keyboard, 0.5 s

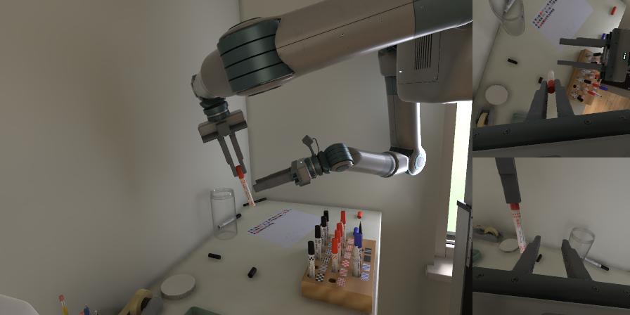R 51 285 891, -93 32 19, 21 2 98, 46. L -8 211 817, 26 96 13, 96 -26 5, 16. Base. Camera 530, -2 21 98, 100 8 0

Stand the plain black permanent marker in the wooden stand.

R> d5 f65 w137 k26 e33 l1 L> d82 f10 s59 k5 q16 j4 x6
